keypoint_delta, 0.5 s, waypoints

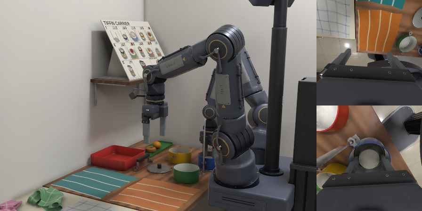R 240 582 1790, 0 100 0, 45 0 -89, 65. L -10 378 1417, 0 100 0, 47 0 88, 110. Base. Camera 625, 0 18 98, 100 -1 0

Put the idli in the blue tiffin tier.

R501504501501499495497500503 L500500500500500500500500500 B500500500
